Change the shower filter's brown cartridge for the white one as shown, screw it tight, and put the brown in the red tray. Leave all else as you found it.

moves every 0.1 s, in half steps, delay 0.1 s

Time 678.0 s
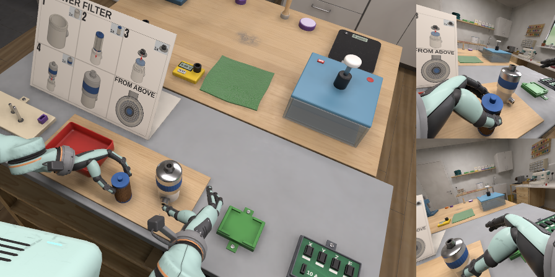C551 R505656334462553576589500545080t513491603i518588604m503589606e525696261 L465674355570559460451500413038t512490605i518440606m503439606e355624339

L501494496t500496499i500508498m500504498
L501478496t501490499i500511497m500506498
L500458498t501486499
L498436500t502484498i499509498m500505499
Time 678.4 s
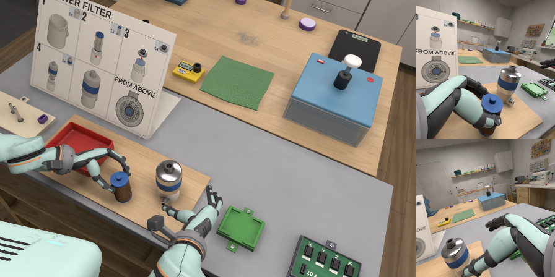C551 R505656334462553576589500545080t513491603i518588604m503589606e525696261 L465672355570559460451500413036t512491604i518442605m503441605e355623339

L493426503
L476448517500496500500
L460476534500492500500i500510498
L451488545500490500500
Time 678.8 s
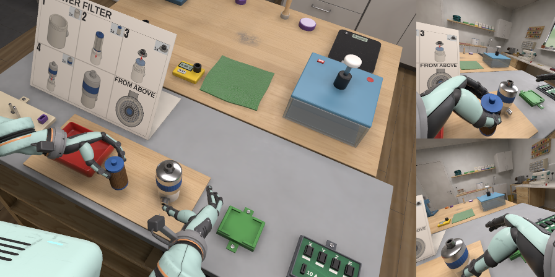C551 R505656334462553576589500545080t513491603i518588604m503589606e525696261 L463660357571559461452500412035t513490604i518442605m503441605e353610335

L446494550500490500500
Re504496499 L444498551500490500500e479506475
L450498540500494500500
L465498527500496500500
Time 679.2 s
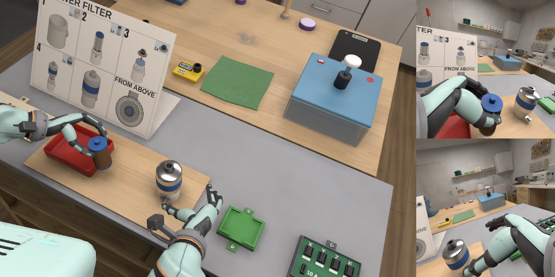C551 R505655334462553576589500545080t513491603i518588604m503589606e527694259 L451659369574559468460500408035t513490604i518442606m503441605e349607329

L476492525500496500500
Re504498499 L477498520500496500500e491514494
L478496516500496498500e493514492
L476496517500496498500e488528491
